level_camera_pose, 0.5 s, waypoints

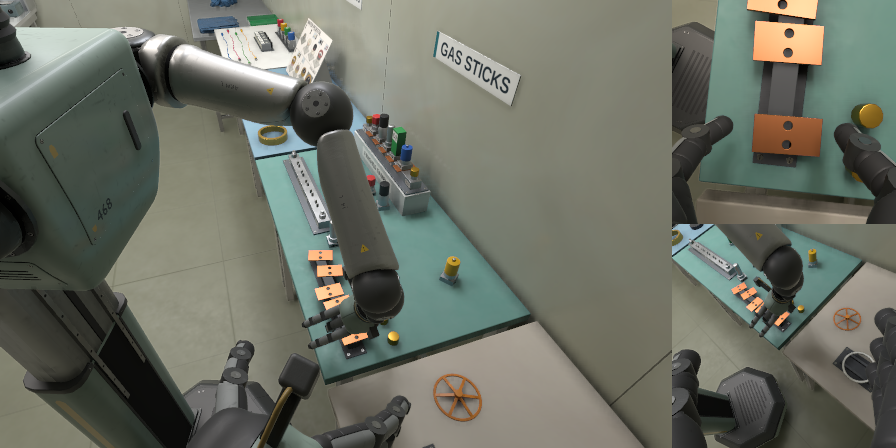R -22 337 152, 28 58 77, 90 13 -42, 126, tips 0 -75 145, 23 74 147, 0 74 147, -23 74 147. L 35 725 486, -17 90 40, 93 1 36, 78, tips 0 49 145, 23 -102 129, 0 -47 147, -23 -102 129. Base. Camera 798, 0 67 75, 100 0 0
R494584288528558577590513458126t500500500i500500500m500500500r500500500 L509681372483590540593501536078t500500500i500500500m500500500r500500500 B500500500

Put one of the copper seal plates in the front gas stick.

L511691370481590540593503536077t500499500
